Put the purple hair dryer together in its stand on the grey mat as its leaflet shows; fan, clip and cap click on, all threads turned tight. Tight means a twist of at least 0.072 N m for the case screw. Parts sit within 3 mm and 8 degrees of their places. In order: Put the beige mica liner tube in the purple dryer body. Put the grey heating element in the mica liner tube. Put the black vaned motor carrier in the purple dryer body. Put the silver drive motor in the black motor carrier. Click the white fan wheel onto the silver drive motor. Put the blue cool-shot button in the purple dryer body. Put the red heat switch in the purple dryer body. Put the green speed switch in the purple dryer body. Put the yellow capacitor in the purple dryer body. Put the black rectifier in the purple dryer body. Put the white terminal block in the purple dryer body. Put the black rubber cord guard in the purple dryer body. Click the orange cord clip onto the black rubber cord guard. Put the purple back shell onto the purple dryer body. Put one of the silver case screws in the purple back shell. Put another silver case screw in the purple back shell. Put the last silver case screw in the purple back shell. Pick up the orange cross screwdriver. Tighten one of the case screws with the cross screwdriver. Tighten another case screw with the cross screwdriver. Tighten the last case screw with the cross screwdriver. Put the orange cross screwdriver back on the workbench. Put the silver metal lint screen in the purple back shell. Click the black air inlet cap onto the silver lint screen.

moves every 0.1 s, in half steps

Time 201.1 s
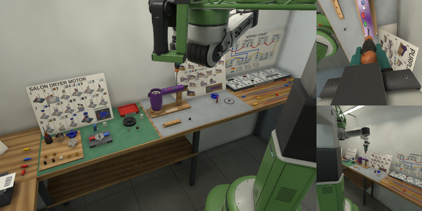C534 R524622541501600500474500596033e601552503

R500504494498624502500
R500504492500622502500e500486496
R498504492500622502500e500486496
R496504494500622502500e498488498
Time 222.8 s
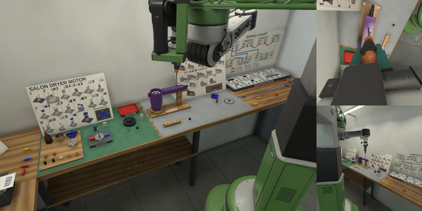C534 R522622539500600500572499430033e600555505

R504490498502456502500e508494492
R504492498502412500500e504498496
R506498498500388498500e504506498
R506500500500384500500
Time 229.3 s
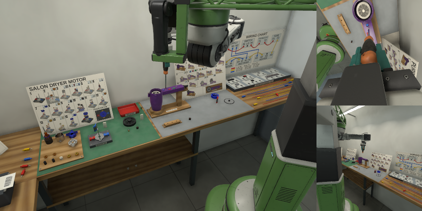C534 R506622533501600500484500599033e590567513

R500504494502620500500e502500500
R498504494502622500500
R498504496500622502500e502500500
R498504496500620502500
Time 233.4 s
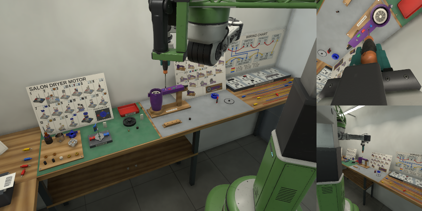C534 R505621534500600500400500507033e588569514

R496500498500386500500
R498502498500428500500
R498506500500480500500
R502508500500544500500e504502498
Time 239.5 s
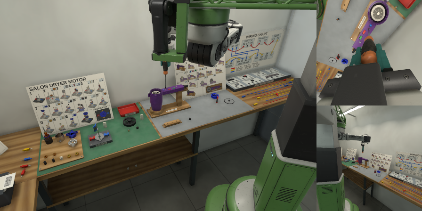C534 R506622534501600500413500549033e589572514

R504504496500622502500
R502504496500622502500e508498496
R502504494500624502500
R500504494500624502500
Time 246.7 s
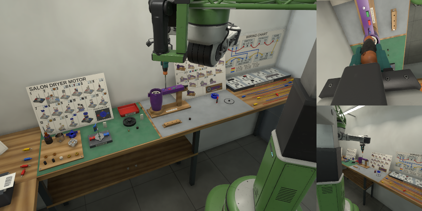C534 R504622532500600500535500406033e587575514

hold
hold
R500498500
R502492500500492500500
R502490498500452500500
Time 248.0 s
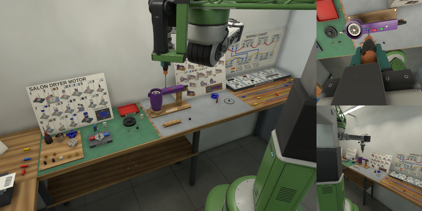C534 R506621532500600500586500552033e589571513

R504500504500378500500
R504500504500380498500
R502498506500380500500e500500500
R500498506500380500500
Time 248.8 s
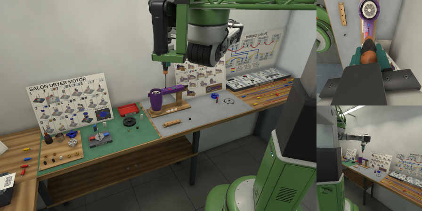C534 R506621534500600500433500574033e589571513

R496500504500380500500
R494498502500380500500
R494498500500380500500e496502502
R494498498500378500500
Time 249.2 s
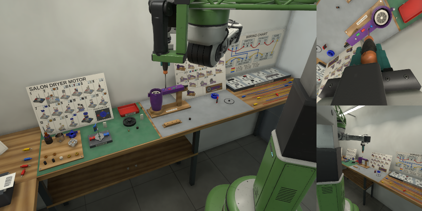C534 R505621534500600500400500496033e588572514

R494500498500386500500
R496506498500428500500e496502502
R500508500500482500500
R504506500500544500500
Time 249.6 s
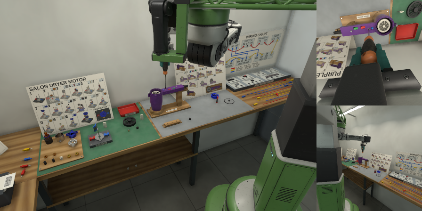C534 R504622534500600500408500460033e588572514

R504504500500592502500
R506504500500616502500e504504496
R506504500500622502500
R504504498500622500500e504500498
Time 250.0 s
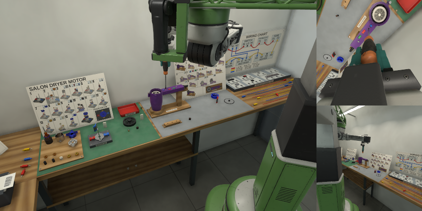C534 R506622534500600501408500540033e589573514

R504504498500622500500
R504504496500622502500e506502496
R504504494500622502500
R500504494500622502500
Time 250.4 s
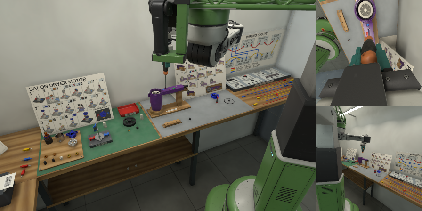C534 R506622533501600500472500596033e589573513

R500504494500622502500e502500498
R498504494500622502500
R498504496500622502500
R496504496500622502500
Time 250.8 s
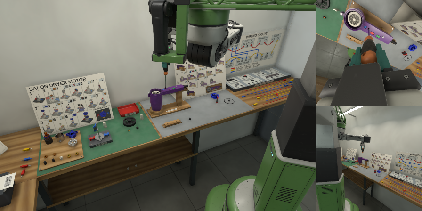C534 R506622532501600500556500583033e589573513

R496504496500622502500e498502500
R496504496502622502500
R494504498502622502500
R494504500500622502500e494502502
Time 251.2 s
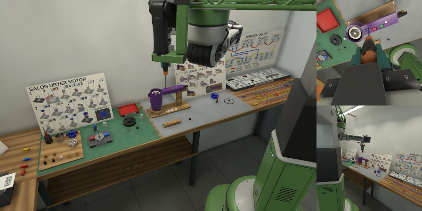C534 R505622531501600500600500510033e589573514

R494504502500622500500
R494504502502622500500
R494504502502624500500
R496504504502624500500e500504500
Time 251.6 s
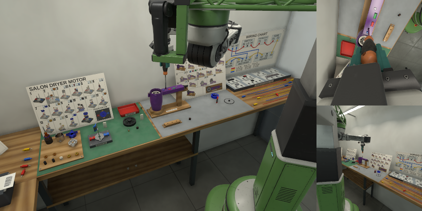C534 R504622532500600500571499429033e588573514

R498504504500614502500
R498504504500572502500
R500504500500528500500
hold
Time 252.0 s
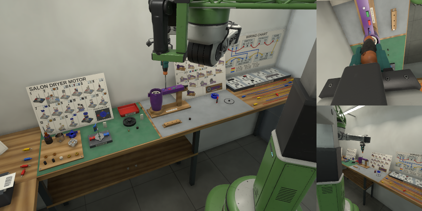C534 R504622532500600500534500406033e587573514

R500504500
hold
R500500500
R500494500
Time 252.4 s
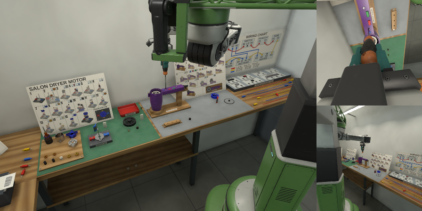C534 R504622532500600500534500406033e587573514

R500492498500476500500e504488500
R502492498500432500500
R504496496500400500500
R504498496500390500500
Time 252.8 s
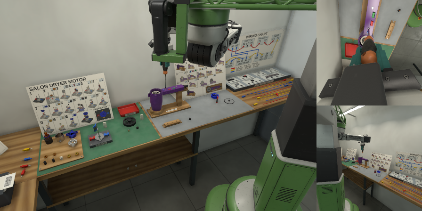C534 R504621532500600499576500436033e588573514

R504500498500390500500e504500498
R506500500500388500500
R506498500500388500500
R504498500500388500500e504500498
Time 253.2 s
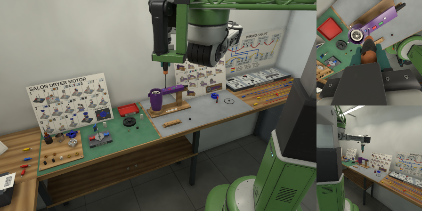C534 R505621532500600500599500511033e589573514

R504500502500388500500
R506500502500388500500e502500498
R504500504500388500500
R504498504500388500500e504500498
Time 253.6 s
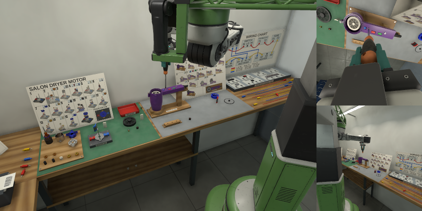C534 R506621532500600500560500580033e589574513

R502498504500388500500
R502500504500388500500e500498500
R500500506500388500500
R498498506500388500500e498498502
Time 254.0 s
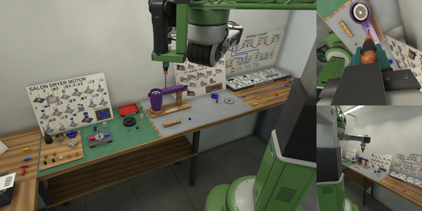C534 R506621533500600500483500598033e589574513

R498502504502414500500
R500506500502456500500
R500508498500512500500
R500506498500566502500e502502498
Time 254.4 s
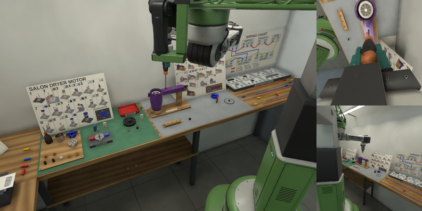C534 R506622533501600500466500594033e589574513

R500504496500600502500
R500504494502610502500
R498504494502612502500e502504498
R498504496500612502500
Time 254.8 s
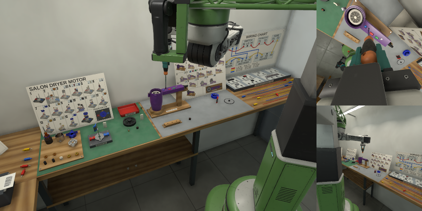C534 R506622532501600500542500591033e589574513

R498504496500614502500
R496504496502614502500e498502500
R496504498502614500500
R494504498500614502500
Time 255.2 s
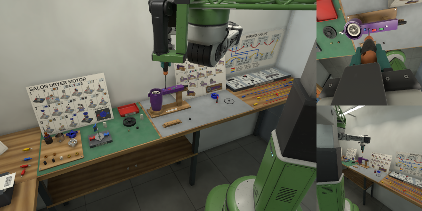C534 R505622532501600499595500533033e589574514

R496504500502592502500
R498504500502548500500
hold
R500504500500506500500
hold
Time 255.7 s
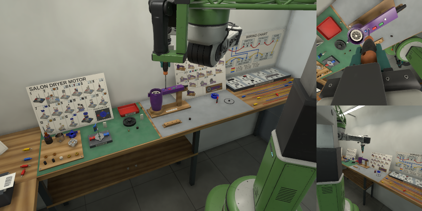C534 R505622532500600500600500504033e588575514

R500502500
R500490500
R500480500500496500500
R498476498500456500500e502480502
R494478496500410500500e498474504
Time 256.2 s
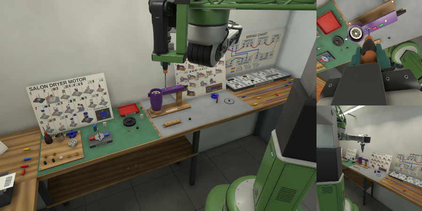C534 R505619531500600500597500525033e588573514

R486494494500384500500e494462506
R480498492500380500500e488466510
R472496491500378500500e478486514
R464494489500378500500e470500519
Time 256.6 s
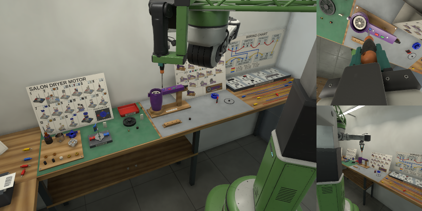C534 R500619530500600500542500591033e585568516

R458494489500380500500e460504519
R454496487500380500500e458504521
R452496487500378500500e456502521
R452498485500378500500e456504521
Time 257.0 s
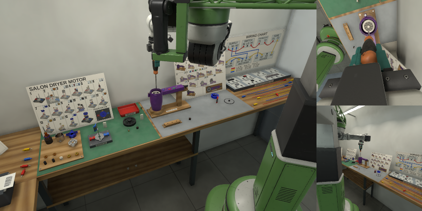C534 R490618527500600500457500590033e577569520

R452494487500380500500e454504519
R454494485500380500500e452506517
R458494489500380500500e462500515
R466498489500378502500e466502509
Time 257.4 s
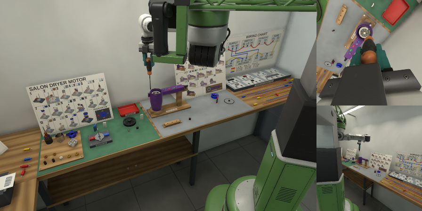C534 R481617524500600500403500525033e567569524

R474494491500378502500e476506506
R482494492500380502500e482502504
R488498494500380500500e486506504
R492494496502378500500e490504502
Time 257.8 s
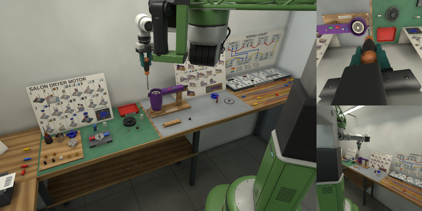C534 R477616523500600500420500441033e563570525

R496494496500378500500e494504502
R500494496500388500500e500486500
R500498496500428500500
hold
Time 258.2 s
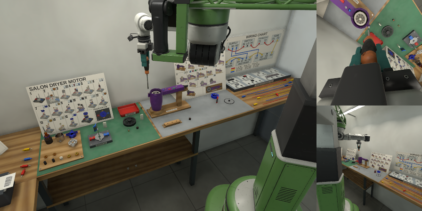C534 R477615522500600500472500404033e562568525

hold
R500500500500500500500
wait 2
R502514498
R502526498e504510498
